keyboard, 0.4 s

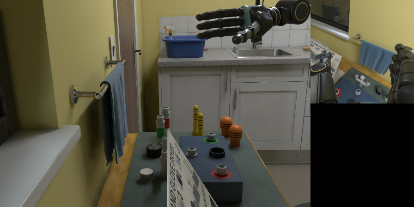R 188 89 994, -90 18 -39, -41 -14 90, 152, tips 0 -92 176, 30 90 178, 0 90 178, -30 90 178. Camera 577, -1 29 96, 100 3 0

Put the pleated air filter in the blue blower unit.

> a3 f8 q1 x4 thumb 0 7 0 index 0 -7 0 middle 0 -7 0 ring 0 -7 0
